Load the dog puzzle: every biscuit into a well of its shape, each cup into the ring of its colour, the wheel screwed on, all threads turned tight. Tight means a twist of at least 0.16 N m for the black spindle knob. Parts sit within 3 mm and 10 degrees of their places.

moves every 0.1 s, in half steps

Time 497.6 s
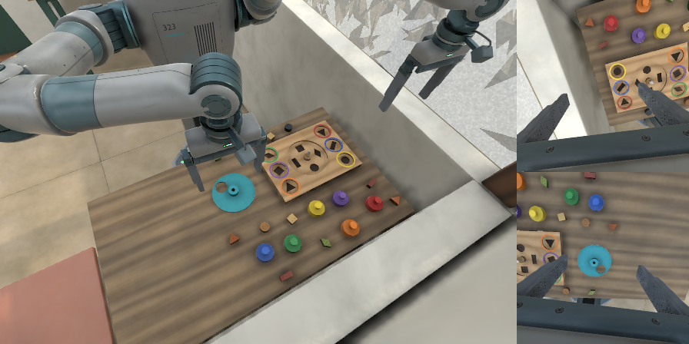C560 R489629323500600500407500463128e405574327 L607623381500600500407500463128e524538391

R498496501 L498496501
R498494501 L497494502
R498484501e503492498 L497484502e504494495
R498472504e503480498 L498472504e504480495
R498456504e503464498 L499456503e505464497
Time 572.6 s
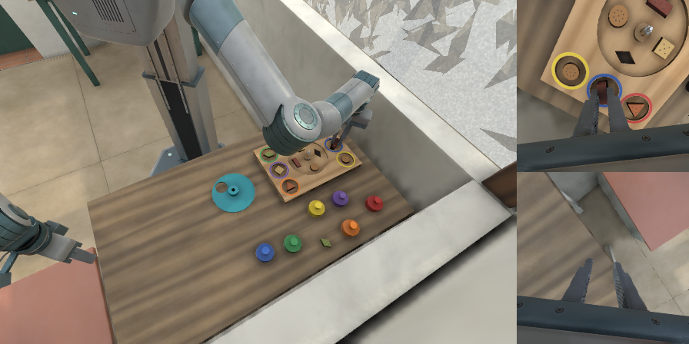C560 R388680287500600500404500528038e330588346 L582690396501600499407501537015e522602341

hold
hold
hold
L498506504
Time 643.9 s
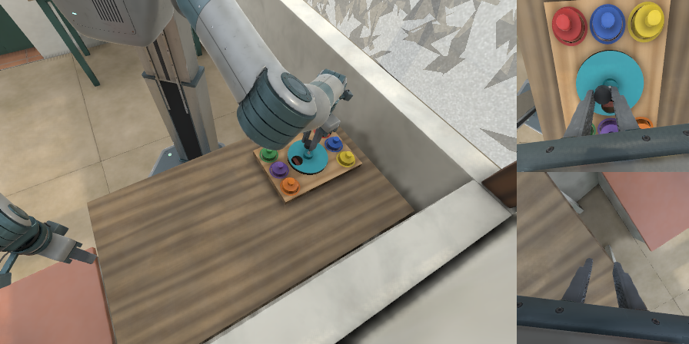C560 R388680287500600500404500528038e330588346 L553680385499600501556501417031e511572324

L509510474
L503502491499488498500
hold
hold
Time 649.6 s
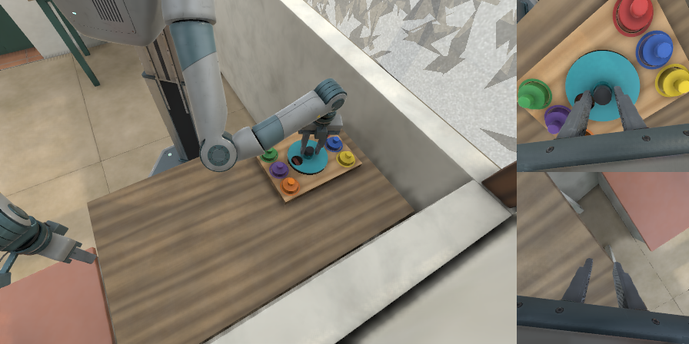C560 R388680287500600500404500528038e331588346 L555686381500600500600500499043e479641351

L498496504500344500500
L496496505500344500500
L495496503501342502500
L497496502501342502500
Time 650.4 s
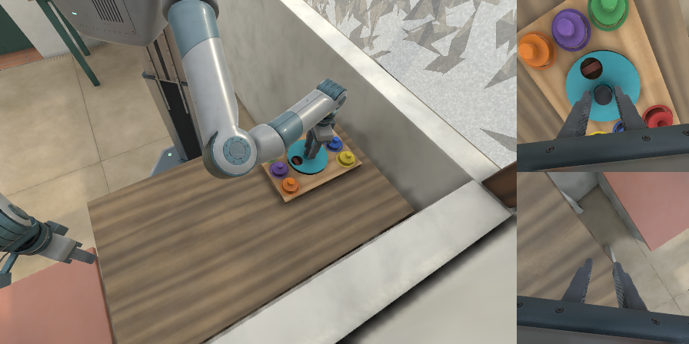C560 R388680287500600500404500528038e330588346 L555686381500600500485500599043e490609328

L498496504500342500500
L499496503500342500500
L498496501500342500500
L498496501500342500500
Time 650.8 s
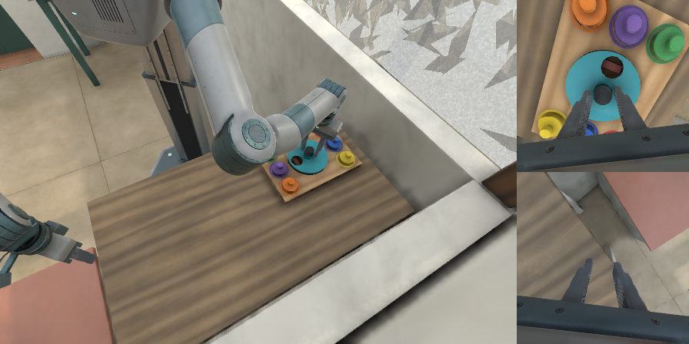C560 R388680287500600500404500528038e330588346 L555686381500600500409500542043e499593324

L497496502501342502500e546418493
L497496502501342502500
L499496503500342500500
L499496503500342500500
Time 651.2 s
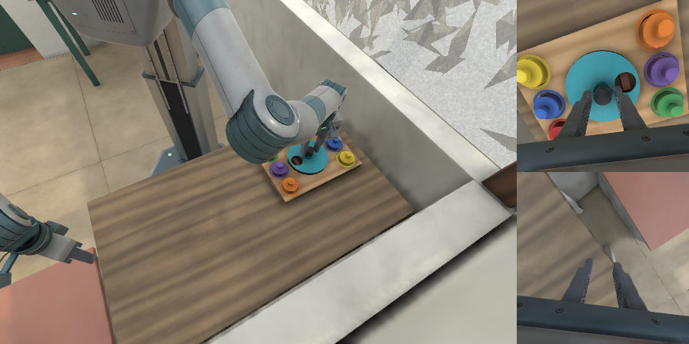C560 R388680287500600500404500528038e330588346 L554686381500600500409500458043e507580324

L498498504500342500500
L498496504500342500500
L497496502500342500500
L498496501500368500493
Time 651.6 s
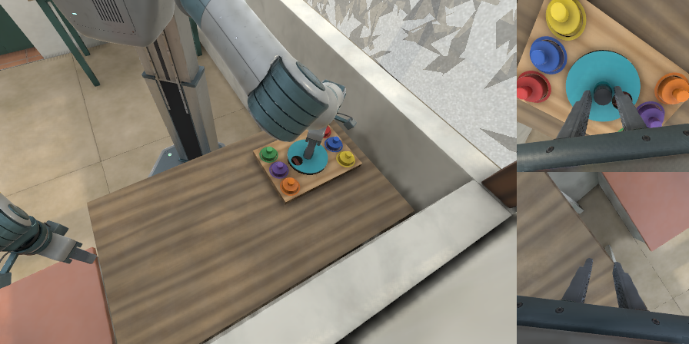C560 R388680287500600500404500528038e330588346 L554686382500600500464500407043e516567327

L498496501500414500500
hold
hold
L497496502500496500490
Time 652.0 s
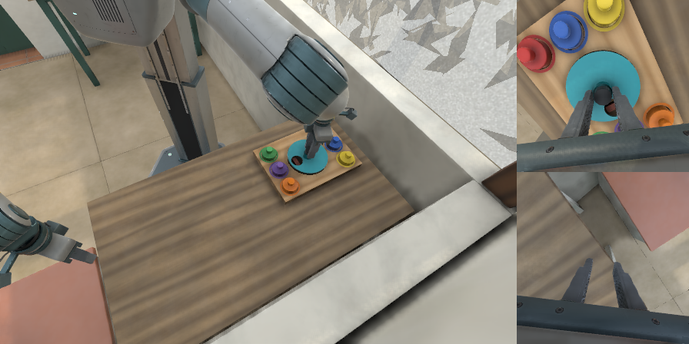C560 R388680287500600500404500528038e330588346 L555686382500600500511500401036e521562329

hold
hold
hold
L498498501500528500494
L498498501500574500500
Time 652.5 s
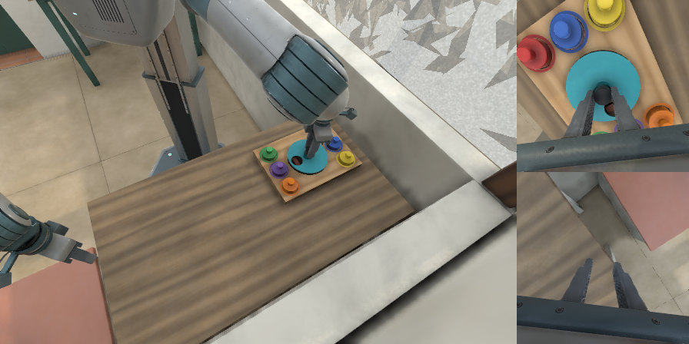C560 R388680287500600500404500528038e330588346 L555686382500600500509500400031e520562329

L498498501500618500500
L498498501500646500500
L498498501500656500500
L498498501500660500500
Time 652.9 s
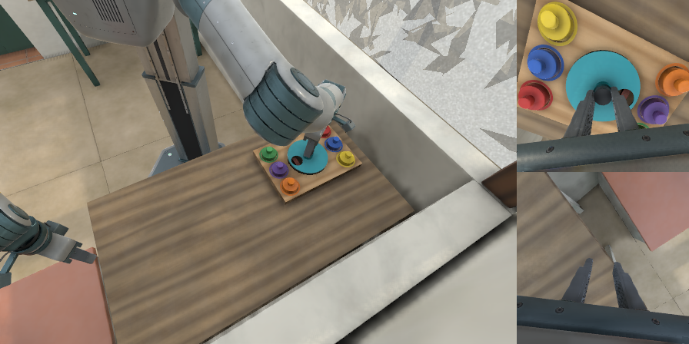C560 R388680287500600500404500528038e330588346 L555686382500600500442500418031e512572325

L498498501500660500500
L498498501500660500500
L497498502500660500500
L497498502500662500500
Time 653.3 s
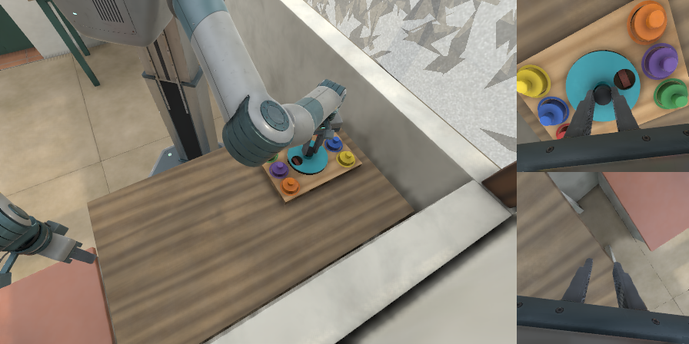C560 R388680287500600500404500528038e330588346 L555686382500600500402500481031e503586323

L497498502500662500500
L497498502500662500500
L498498504500660500500
L499498503500660500500
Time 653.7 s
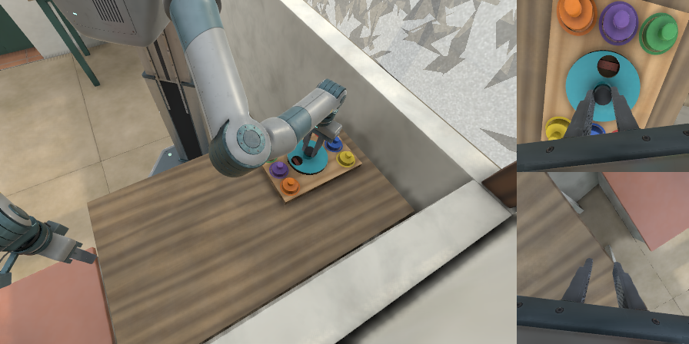C560 R388680287500600500404500528038e330588346 L555687381500600500431500573031e494601325

L499498503502660499500
L499498503502662499500
L499498503502662499500
L499498503502662499500
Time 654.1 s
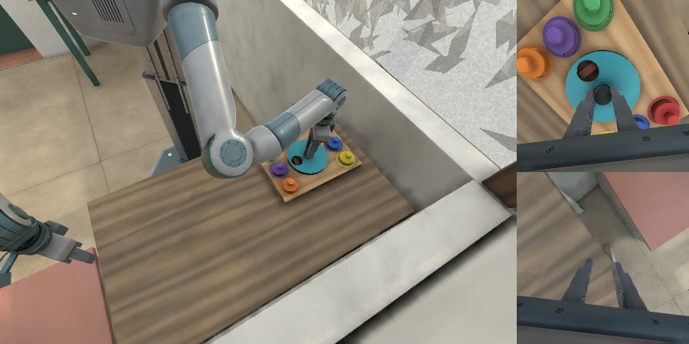C560 R388680287500600500404500528038e330588346 L554687381500600500513500599031e487617332

L499498503500660500500
L499498503500660500500
L499498503500660500500
L499498503500660500500
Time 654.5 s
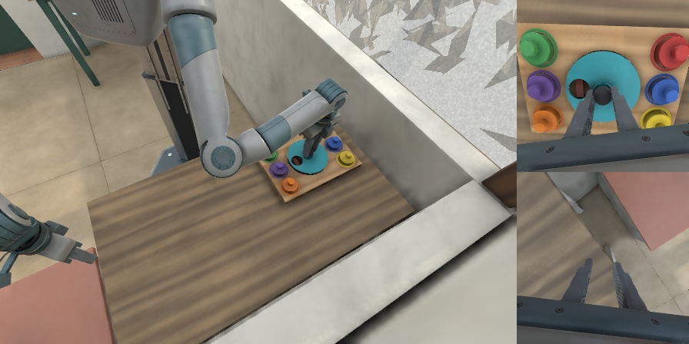C560 R388680287500600500404500528038e330588346 L554687381500600500585500553031e482632342

L499498503500662500500
L499498503499662498500
L499498503500660500500e487570591
L498498504500656500500e490544560
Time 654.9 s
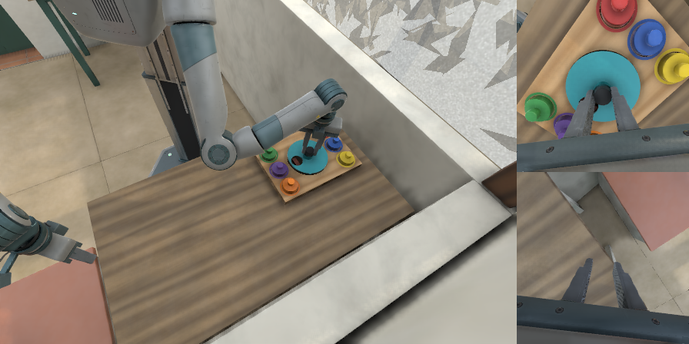C560 R388680287500600500404500528038e331588346 L554687381500600500595500468031e479646358

L498498504500634500500e495520528
L499498503500588500500
hold
hold
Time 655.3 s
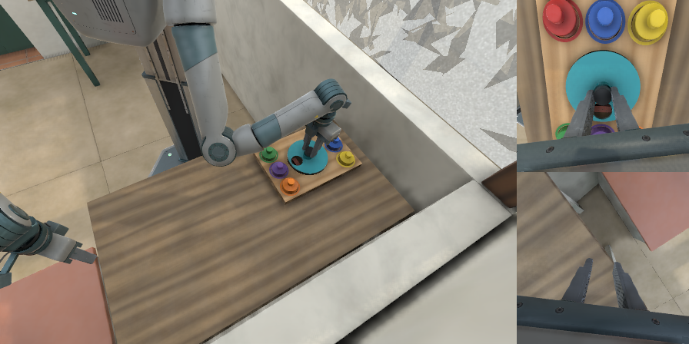C560 R388680287500600500404500528038e331588346 L554687381500600500561500421031e479649362

hold
hold
L499498503500500500513
hold
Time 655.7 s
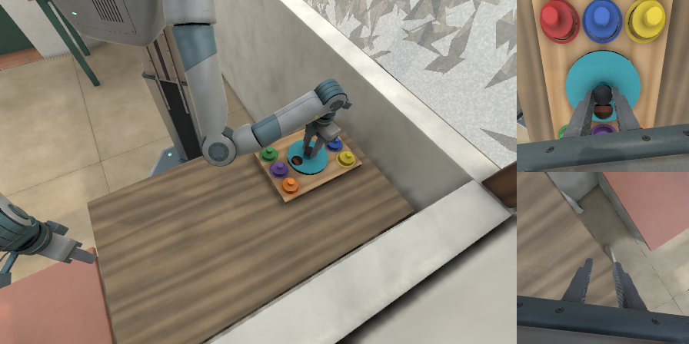C560 R388680287500600500404500528038e331588346 L554687381500600500559500419033e479649362

hold
hold
L499496503499494498500
L499496503499454498500
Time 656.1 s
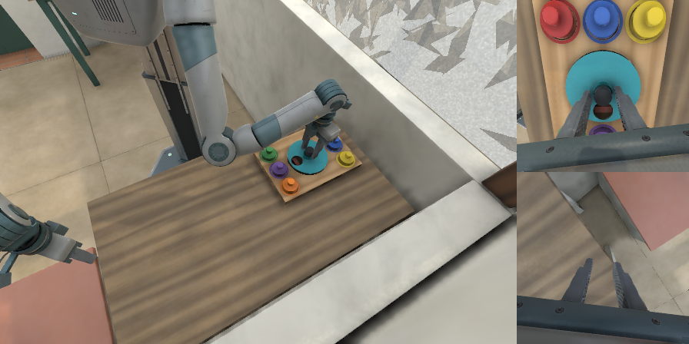C560 R388680287500600500404500528038e331588346 L554687382500600500560500420044e479649362

L499496503499408498500
L498494501500370500500
L498496501500352500500
L497496502501346502500
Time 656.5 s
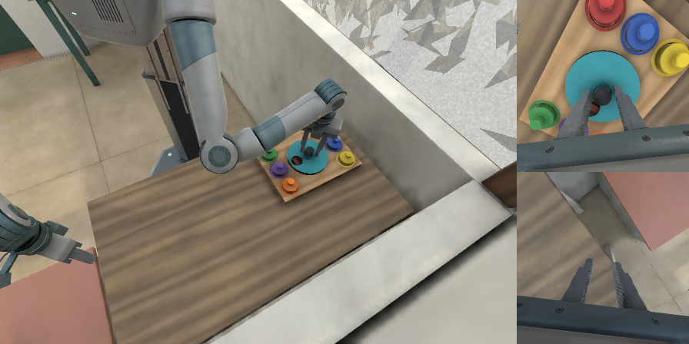C560 R388680287500600500404500528038e331588346 L555687381500600499597500476044e480640350

L497496502501342502500
L498496504503342501500
L498496504502342499500
L497496502502342499500
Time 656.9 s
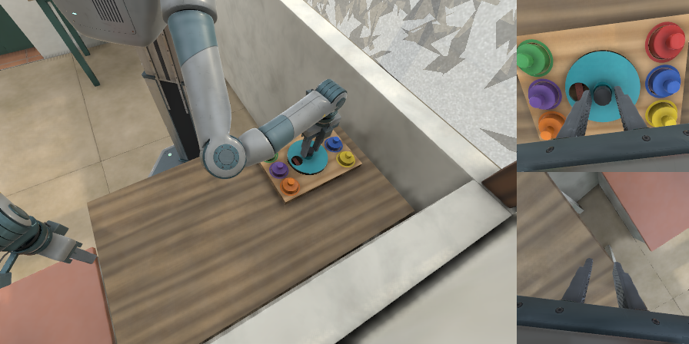C560 R388680287500600500404500528038e330588346 L555687382500600500581500559044e484625337

L497496502502342499500
L498496501500342500500
L499496503500342500500
L499496503500342500500
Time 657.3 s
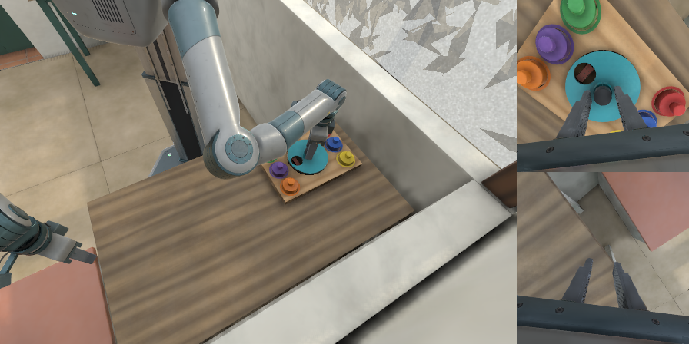C560 R388680287500600500404500528038e330588346 L555687381500600500506500600044e491609328

L498496504500342500500
L497496502500344500500
L497496502500342500500
L498496501500342500500
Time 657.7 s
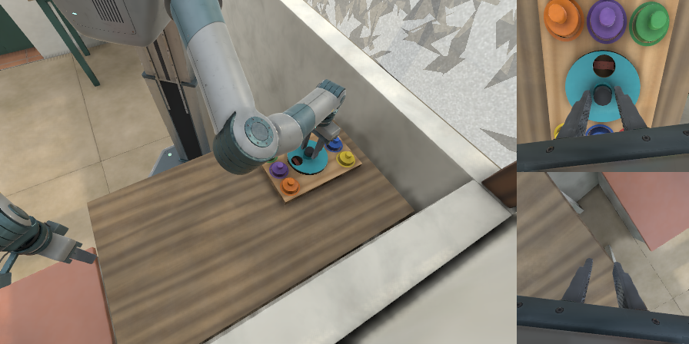C560 R388680287500600500404500528038e330588346 L554687381500600500428501569044e499594324

L499496503501342502500
L497496502501342502500
L499496503500342500500e557410505
L497496502500342500500
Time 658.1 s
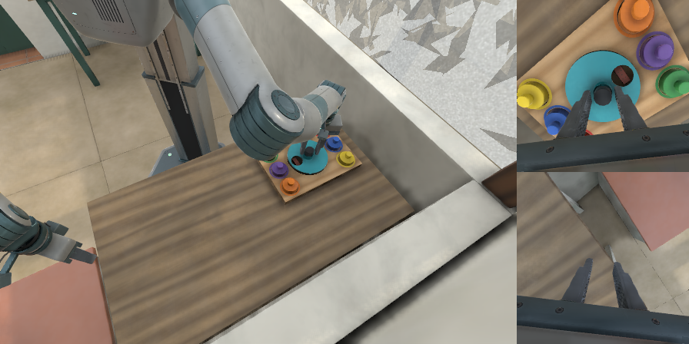C560 R388680287500600500404500528038e330588346 L555687381500600500401500489044e508579324

L499496503500342500500
L497496502500342500500
L499496503500348500493
L497496502500386500500
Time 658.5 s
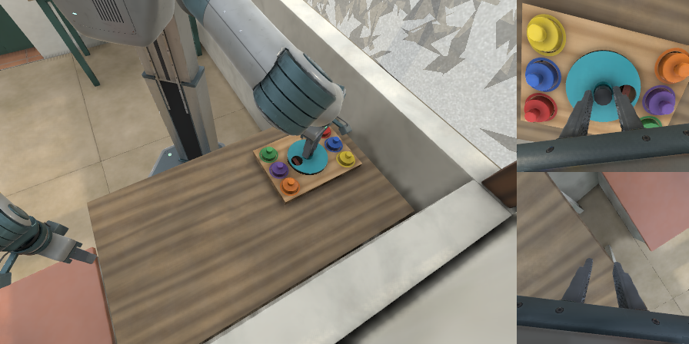C560 R388680287500600500404500528038e330588346 L555687381500600500443500418037e517566327

L497496502500432500500
hold
L499496503500492500490
hold
